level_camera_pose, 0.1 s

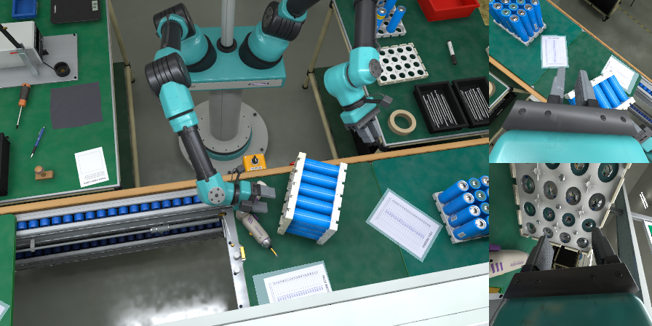R 158 1268 450, 97 23 -7, 24 -91 33, 66. L 438 1041 575, 55 55 -63, -75 -1 -66, 20. Camera 2257, 6 91 42, 100 -7 0
R539817362597523493524409533066 L609760394555555437425499434020

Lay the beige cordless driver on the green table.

R538818365594535500529421554066
